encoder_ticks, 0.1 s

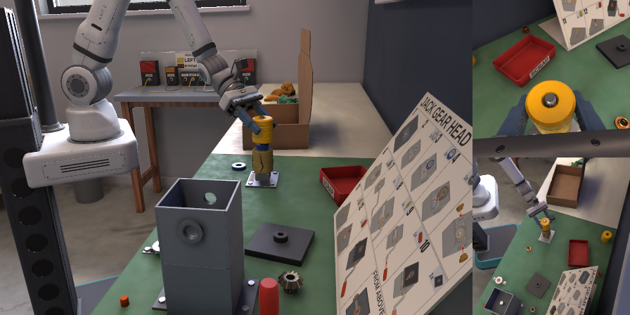R joints 27 23 134 -126 37 -23, 467 -330 152, 35 -72 -60, -90 -43 0, 53. Torso joints 487. Camera 67 -1211 421, 32 88 -34, 93 -36 -4
2356,2307,3573,616,2466,1782,53,487

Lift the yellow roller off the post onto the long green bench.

2355,2251,3566,691,2434,1692,44,488
